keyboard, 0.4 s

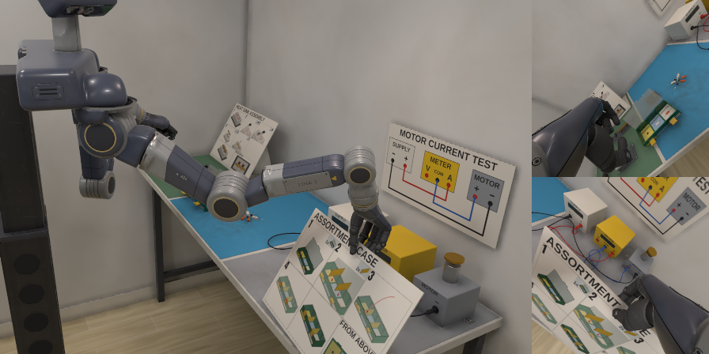R 237 561 986, -25 96 -11, 78 27 57, 0, tips 16 42 124, 22 54 126, 5 52 125, -12 50 122, -28 50 109. L -354 548 1699, 14 94 31, -89 26 -38, 12, tips 17 -28 106, 17 -66 108, 6 -43 74, -10 -41 66, -22 -39 59. Base. Camera 811, 2 36 93, 100 -4 0

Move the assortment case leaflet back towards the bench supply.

R> a26 r16 s12 i3 l6
